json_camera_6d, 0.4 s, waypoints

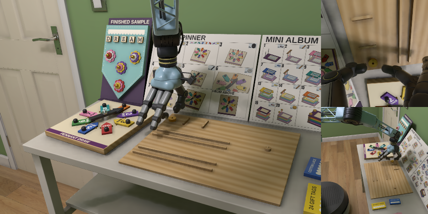R 37 25 1077, 7 92 38, -65 33 -69, 36, tips 0 -31 158, 30 124 157, 0 28 160, -30 125 157. Camera 495, -8 -91 -40
{"arm": {"position": [0.037, 0.025, 1.077], "rotation": [0.760, 0.201, -0.619, -0.647, 0.334, -0.686], "gripper": 0.036, "thumb": [0.000, -0.031, 0.158], "index": [0.030, 0.124, 0.157], "middle": [0.000, 0.028, 0.160], "ring": [-0.030, 0.125, 0.157]}}

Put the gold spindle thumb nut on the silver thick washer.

{"arm": {"position": [0.041, 0.045, 1.088], "rotation": [0.760, 0.201, -0.619, -0.647, 0.333, -0.686], "gripper": 0.031, "thumb": [0.000, -0.029, 0.157], "index": [0.030, 0.123, 0.159], "middle": [0.000, 0.025, 0.159], "ring": [-0.030, 0.123, 0.159]}}
